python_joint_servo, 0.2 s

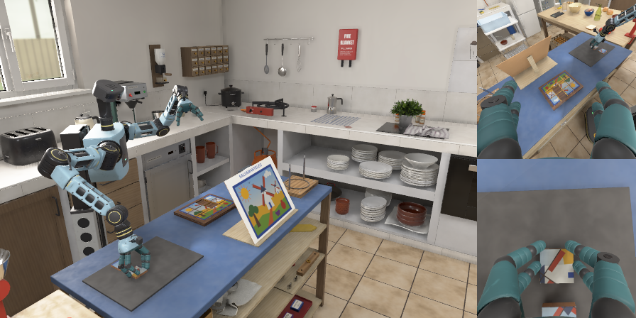R joints 63 130 -103 113 -106 32 -48, 210 -641 32, 28 -29 -91, -73 -68 0, 27, tips 19 -23 130, 19 20 129, -19 33 131, -19 -33 131. L joints 77 39 -31 100 -73 89 -116, 465 83 436, 15 -80 -58, -99 -9 -13, 112, tips 19 66 131, 19 -66 131, -19 -66 131, -19 66 131. Torso joints 726. Base. Camera 389 -1820 848, 17 93 -32, 98 -18 -2
right.servo_j([1.101, 2.266, -1.799, 1.972, -1.847, 0.561, -0.845])
right.gripper.move(0.027)
right.move_thumb(0.019, -0.023, 0.130)
right.move_index(0.019, 0.020, 0.129)
right.move_middle(-0.019, 0.033, 0.131)
right.move_ring(-0.019, -0.033, 0.131)
left.servo_j([1.340, 0.685, -0.539, 1.742, -1.272, 1.560, -2.017])
left.gripper.move(0.112)
left.move_thumb(0.019, 0.066, 0.131)
left.move_index(0.019, -0.066, 0.131)
left.move_middle(-0.019, -0.066, 0.131)
left.move_ring(-0.019, 0.066, 0.131)
torso.move(0.726)
base.move(0.000, 0.000, 0.000)

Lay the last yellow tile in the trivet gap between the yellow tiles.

right.servo_j([1.095, 2.293, -1.765, 1.990, -1.815, 0.586, -0.873])
right.gripper.move(0.024)
right.move_thumb(0.019, -0.022, 0.129)
right.move_index(0.019, 0.018, 0.128)
right.move_middle(-0.019, 0.021, 0.129)
right.move_ring(-0.019, -0.020, 0.129)
left.servo_j([1.339, 0.686, -0.538, 1.744, -1.272, 1.559, -2.017])
